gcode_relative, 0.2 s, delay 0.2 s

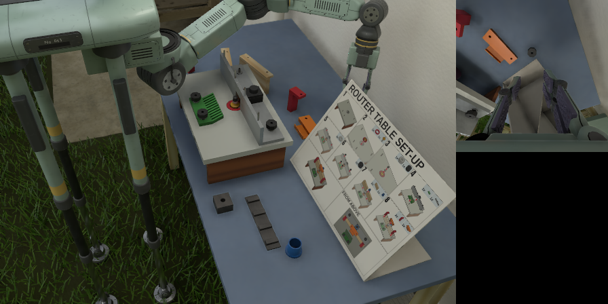R 786 -173 194, -14 -20 -97, 81 -59 1, 42. Base. Camera 89 -1094 1030, 21 67 -71, 95 -30 1

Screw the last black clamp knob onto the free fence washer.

G91 G1 X0.0 Y-0.1 Z-1.2
